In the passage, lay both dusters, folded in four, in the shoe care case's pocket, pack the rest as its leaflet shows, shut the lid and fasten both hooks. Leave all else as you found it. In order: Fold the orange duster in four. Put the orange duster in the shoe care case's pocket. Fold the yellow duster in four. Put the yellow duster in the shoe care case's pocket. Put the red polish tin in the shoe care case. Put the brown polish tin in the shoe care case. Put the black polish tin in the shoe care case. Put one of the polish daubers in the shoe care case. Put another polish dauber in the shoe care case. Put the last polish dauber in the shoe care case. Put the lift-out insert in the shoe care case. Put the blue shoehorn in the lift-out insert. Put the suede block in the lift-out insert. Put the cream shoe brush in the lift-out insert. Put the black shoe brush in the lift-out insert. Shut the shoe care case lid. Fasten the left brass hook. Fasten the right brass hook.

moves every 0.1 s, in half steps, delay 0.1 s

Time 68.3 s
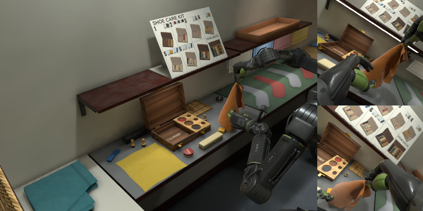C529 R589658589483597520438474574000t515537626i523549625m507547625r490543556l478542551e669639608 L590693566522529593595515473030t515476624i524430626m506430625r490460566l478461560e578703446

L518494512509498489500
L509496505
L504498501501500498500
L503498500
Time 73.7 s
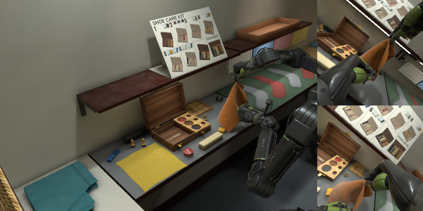C529 R589658589483597520438474574000t515537626i523549625m507547625r490543556l478542551e669639608 L601690578523522595596509475000t514459626i525455624m506451626r490460563l479461557e589715463

L503498502r500500497l500500498
Li495509496l500500498
Lr500499497l500500498
L502498501i495511495l500499498
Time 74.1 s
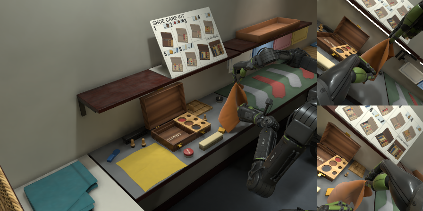C529 R589658589483597520438474574000t515537626i523549625m507547625r490543556l478542551e669639608 L601690579523522595596509475000t514458626i525453625m506451626r490460560l479461554e589715464

Lr500499498l500499498
L503500502r500499498
Ll500499499
Lr500499499l500499499
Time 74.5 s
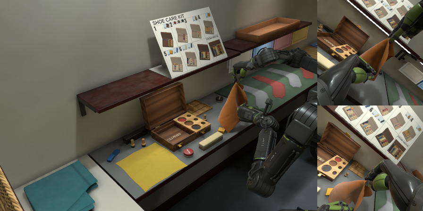C529 R589658589483597520438474574000t515537626i523549625m507547625r490543556l478542551e669639608 L601691579523522595596509475000t514458626i526453625m506451626r490459557l478460552e589715464

L502498501r499499499l500499499
Lr499498499
hold
L503498500
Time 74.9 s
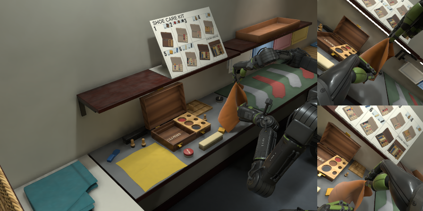C529 R589658589483597520438474574000t515537626i523549625m507547625r490543556l478542551e669639608 L601691580523522595596509475000t514458626i526453625m506451626r490457556l478458551e589715464

hold
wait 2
R506498505502500501500e509492505 L502496501499502504500
R511498512503500502500e520486511 L499494504497502507500
R519496521503498505500e535482517 L495490509493502512500
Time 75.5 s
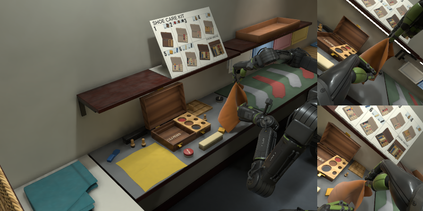C529 R589658589483597520438474574000t515537626i523549625m507547625r490543556l478542551e670638608 L601690580523522595596510474000t514458626i526453625m506451626r490457556l478458551e589715465

R526496528505496507500 L496488512489502517500
R531496532505494507500 L496484515489502520500e469478526
R529498534507494508500 L495484516488502521500e469476526
R529498534507496508500 L493486515488504521500e472478526
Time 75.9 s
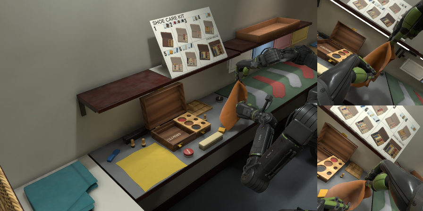C529 R594657595478595523437468571000t515537626i523549625m507547625r490543556l478542551e679637613 L600689582521531593594520472000t514458626i526453625m506451626r490457556l478458551e583712470

R529498534508496506500 L494486513487504520500
R528496532507496508500 L492482514488502521500
R526496531507494508500 L492480514488504521500
R523498529507494508500 L489480514488504521500
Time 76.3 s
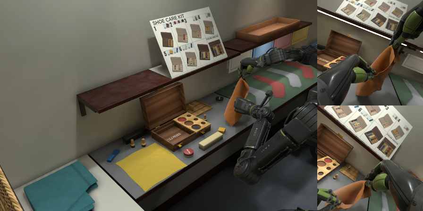C529 R599657603472592528437461567000t515537626i523549625m507547625r490543556l478542551e689639617 L597686586517543589589532468000t514458626i526453625m506451626r490457556l478458551e578708476

R518498525507496508500e538520510 L487476513488504521500
R514500524506496505500e532522508 L483472512487502523500e466462529
R511500522506496505500e531516507 L480470512486502524500
R509498520507496508500 L480468512487504523500
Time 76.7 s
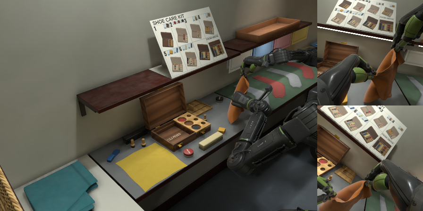C529 R603657609467589531436455562000t515537626i523549625m507547625r490543556l478542551e698643619 L594682589511553584582543462000t514457626i526453625m506451626r490457556l478458551e571701482

R509500520507496508500 L481470511487504523500
R511500522505496507500 L483468512487504523500
R511500522505496507500 L482470513487504523500
R511498522507496508500 L482470513487504523500
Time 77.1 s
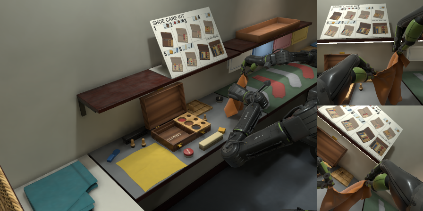C529 R605657615461586534437449558000t515537626i523549625m507547625r490543556l478542551e705646620 L589676592503563578572552455000t514457625i526453625m506451626r490457556l478458551e565693487

R509500520507496508500 L483470512487504523500
R508502519506496505500 L483468512486504524500
R505500517505496504500 L484468513486502524500
R502500514503496505500 L486468514488502524500e485456522
